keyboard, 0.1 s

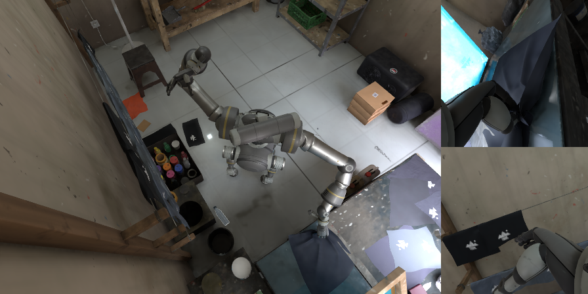R -202 842 669, -2 44 -90, -99 -15 -5, 81, tips 13 -10 103, 18 89 104, 3 90 105, -11 90 102, -24 88 86. L 578 1664 181, 28 95 -11, 23 4 97, 0, tips 12 -33 101, 15 -43 101, 3 -37 105, -11 -38 103, -23 -40 92. Camera 2253, -3 90 44, 100 3 0

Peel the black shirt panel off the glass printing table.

L> r4 s1
